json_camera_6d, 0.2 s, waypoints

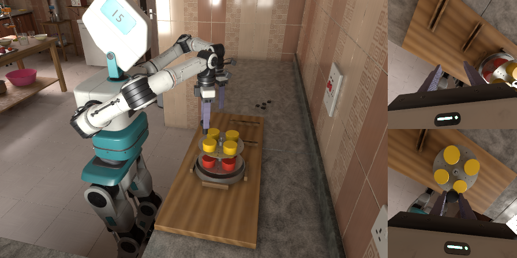R 46 -26 1133, 0 86 52, 13 51 -85, 38. L 114 -130 1397, 5 85 52, 45 45 -77, 71. Base. Camera 832, -1 -86 -51
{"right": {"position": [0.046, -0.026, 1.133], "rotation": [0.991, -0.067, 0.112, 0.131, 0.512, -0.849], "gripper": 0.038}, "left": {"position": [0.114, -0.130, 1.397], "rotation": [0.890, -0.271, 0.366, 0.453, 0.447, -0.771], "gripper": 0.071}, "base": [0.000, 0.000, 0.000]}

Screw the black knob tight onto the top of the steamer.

{"right": {"position": [0.089, -0.032, 1.134], "rotation": [0.992, -0.075, 0.106, 0.129, 0.508, -0.852], "gripper": 0.001}, "left": {"position": [0.107, -0.138, 1.435], "rotation": [0.890, -0.268, 0.368, 0.453, 0.453, -0.767], "gripper": 0.071}, "base": [0.000, 0.000, 0.000]}
